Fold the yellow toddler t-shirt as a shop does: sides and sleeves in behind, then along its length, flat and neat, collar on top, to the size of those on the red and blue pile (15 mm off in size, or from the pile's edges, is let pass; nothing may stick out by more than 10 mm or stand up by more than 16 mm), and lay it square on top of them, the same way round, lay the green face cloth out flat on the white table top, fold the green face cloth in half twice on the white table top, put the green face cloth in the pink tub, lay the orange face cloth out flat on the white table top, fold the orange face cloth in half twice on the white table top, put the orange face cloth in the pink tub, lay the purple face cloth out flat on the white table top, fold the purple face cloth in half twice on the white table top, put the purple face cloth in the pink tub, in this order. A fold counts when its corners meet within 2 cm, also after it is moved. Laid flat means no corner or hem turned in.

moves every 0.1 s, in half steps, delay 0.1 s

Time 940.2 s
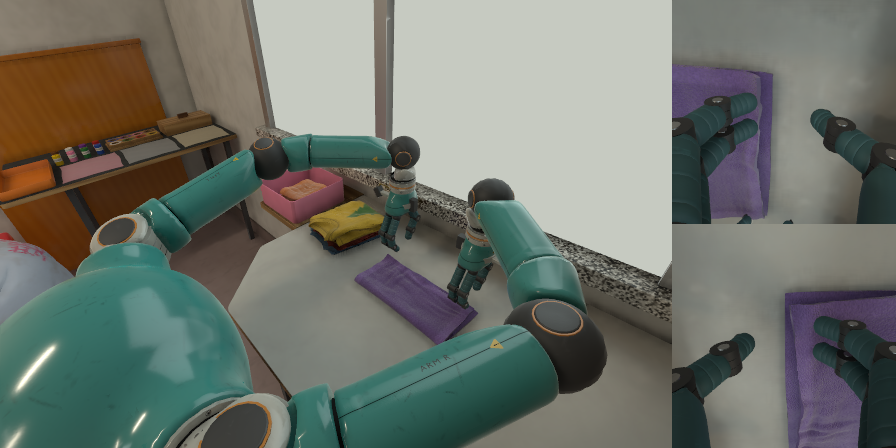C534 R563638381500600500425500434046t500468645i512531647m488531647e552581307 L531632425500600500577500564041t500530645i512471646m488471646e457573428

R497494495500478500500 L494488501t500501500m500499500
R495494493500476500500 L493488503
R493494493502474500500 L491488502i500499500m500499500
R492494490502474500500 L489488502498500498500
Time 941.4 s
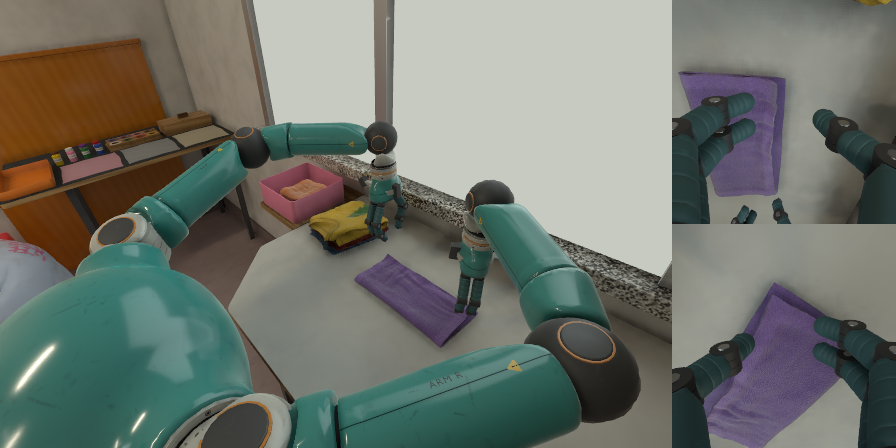C534 R557635376497600502476502403046t500468645i512531647m488531647e553579299 L524624427509599494577496563045t500532645i512469646m488470646e446569437

R495500493502466498500 L478490508495500493500
R499502496502466500500 L478490508493500493500e464492519
R499504496502466500500 L478492508493502493500t500501500m500499500
R497504495504466501500 L478492508495502493500
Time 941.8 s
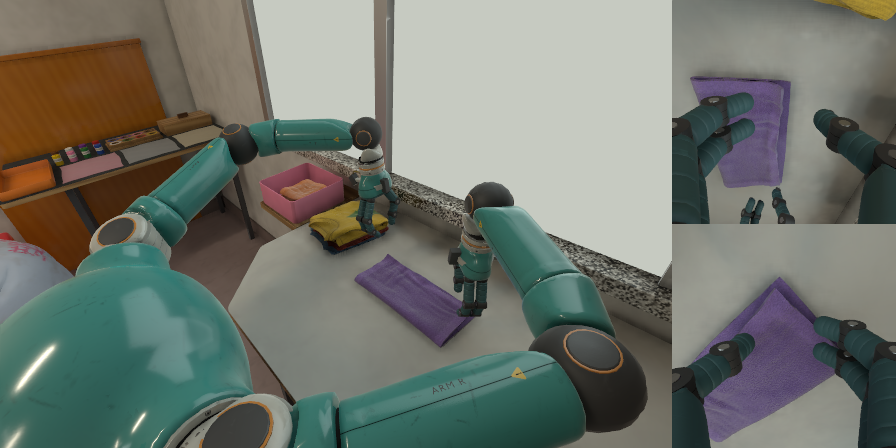C534 R557636374497600503502503400046t500468645i512531647m488531647e554580298 L519622428515598490578495563046t500532645i512469646m488469646e438568441

R497504495504466499500 L478492508495500493500
R496506497504468499500 L476492509495500495500
R498506498502470498500 L476494509497502495500i500499500m500499500
R498506498502470500500 L478494510497502495500
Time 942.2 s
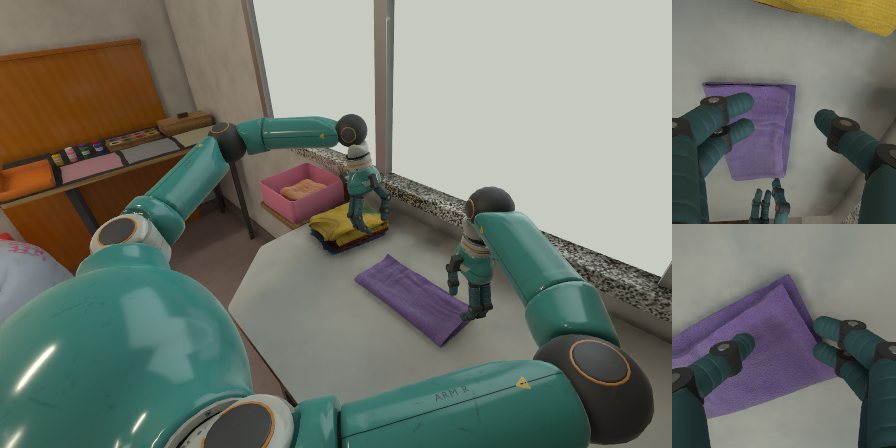C534 R556637374496600505526506404046t500468645i512531647m488531647e554581296 L514620430520597487578493562047t500533645i512469646m488468646e430568445

R499506496502472500500 L478496510495500495500
R500506498504474501500e501498496 L478496508495500495500
R500506498504474499500 L478496508497502495500t500501500i500499500
R500506498502476498500 L480498508497502495500
